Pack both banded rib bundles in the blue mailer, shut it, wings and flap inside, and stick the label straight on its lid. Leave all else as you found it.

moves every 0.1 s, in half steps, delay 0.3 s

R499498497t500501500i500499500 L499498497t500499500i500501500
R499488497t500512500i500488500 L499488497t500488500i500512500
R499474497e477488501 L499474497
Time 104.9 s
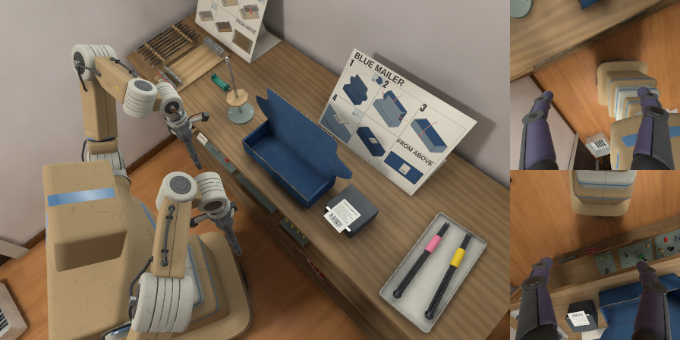C562 R458711316500600500465500594126t500426646i500574647e444640261 L424713384500600500535500406126t500575646i500426647e374642410

R497474497t500511499i500489499e475486500 L497474497t500489500i500511500
Rt500507499i500490499e487494500 L497486495t500493499i500510499
Rt500506500i500489500 Lt500494500i500511500
Rt500506500i500488500 L501498498t500495500i500511500
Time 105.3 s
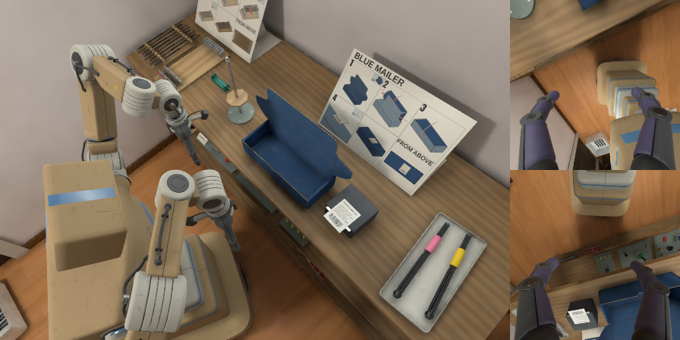C562 R458707316500600500465500594108t500438646i500562647e440638261 L424710384500600500535500406108t500563646i500438647e373641408

Rt500506500i500488500 Lt500494500i500512500
Rt500507500i500488500 Lt500493500i500512500
Rt500507500i500488500 Lt500492500i500512500
R498496493t500508500i500488500 L497494495t500492500i500512500
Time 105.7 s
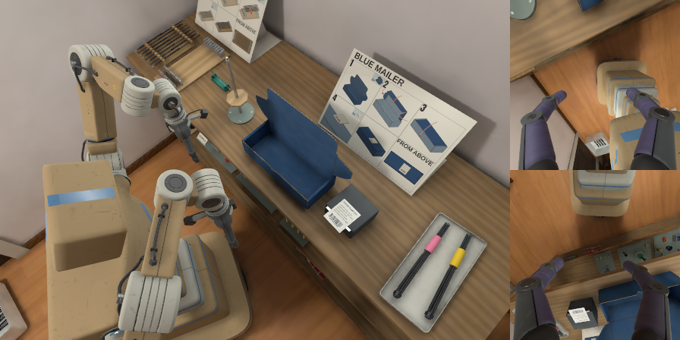C562 R458707316500600500465500594087t500445646i500549647e440638261 L424710384500600500535500406089t500556646i500450647e373641408

Rt500508500i500488500 Lt500492500i500512500
Rt500508500i500488500 Lt500492500i500512500
Rt500508500i500488500 Lt500492500i500512500
Rt500511500i500495500 Lt500489500i500505500
